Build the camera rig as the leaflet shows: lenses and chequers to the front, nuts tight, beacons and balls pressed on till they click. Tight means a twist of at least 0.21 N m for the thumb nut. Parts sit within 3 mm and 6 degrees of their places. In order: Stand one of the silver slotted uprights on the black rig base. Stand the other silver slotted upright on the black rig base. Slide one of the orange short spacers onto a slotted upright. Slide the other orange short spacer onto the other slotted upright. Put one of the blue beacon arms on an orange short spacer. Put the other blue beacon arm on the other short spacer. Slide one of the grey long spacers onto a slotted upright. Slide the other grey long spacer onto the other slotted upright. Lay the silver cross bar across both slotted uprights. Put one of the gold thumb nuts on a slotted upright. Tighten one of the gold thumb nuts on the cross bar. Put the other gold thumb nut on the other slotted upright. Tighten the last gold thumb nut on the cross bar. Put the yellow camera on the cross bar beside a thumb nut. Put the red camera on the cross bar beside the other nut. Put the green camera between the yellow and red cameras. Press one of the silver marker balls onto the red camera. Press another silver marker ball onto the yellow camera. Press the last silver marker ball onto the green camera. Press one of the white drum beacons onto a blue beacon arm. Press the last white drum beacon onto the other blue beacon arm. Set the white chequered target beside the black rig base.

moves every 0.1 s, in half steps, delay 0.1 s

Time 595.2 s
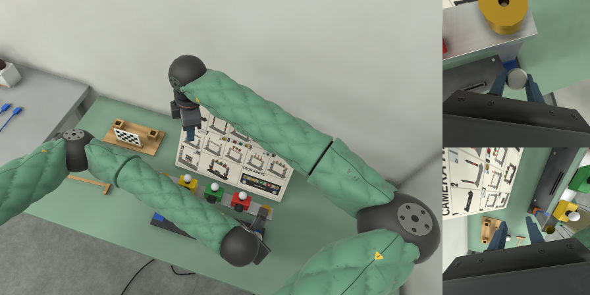C556 R487670370499600499523500403040e575611284 L540714308535588532568500427038e409671352

L497510499
L497510499
L497510499
L497510499
L497510499
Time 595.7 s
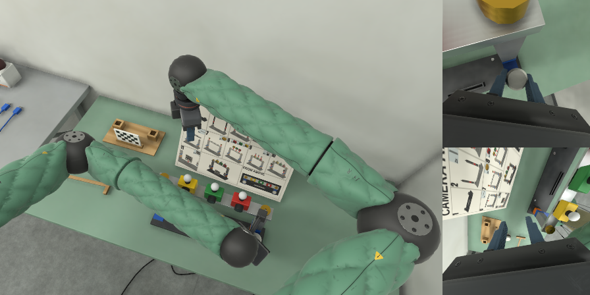C556 R487670370499600499523500403040e575611284 L540717308535588532568500427038e409673351

L497508499
L497504499
L497504499
hold
hold
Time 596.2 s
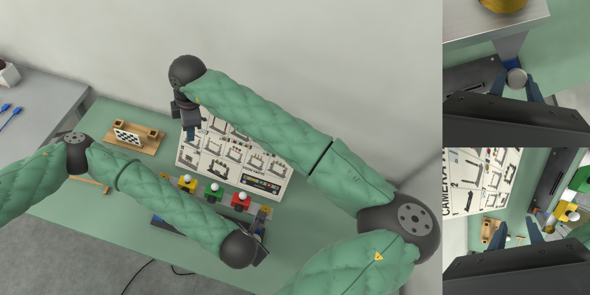C556 R487670370499600499522500403040e575611284 L540718308535588533568500427038e409674351

L497498499500500500500 B500500500
hold
hold
hold
hold
